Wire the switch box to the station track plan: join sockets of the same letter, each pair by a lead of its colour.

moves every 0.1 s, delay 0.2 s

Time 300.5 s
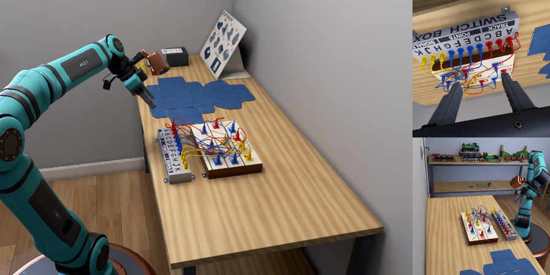C531 R451648562555583513477500597060

hold
hold
hold
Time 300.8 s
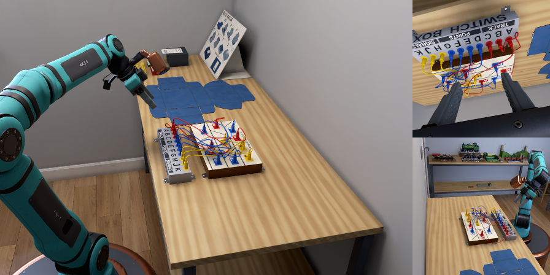C531 R451648562555583513477500597060

done
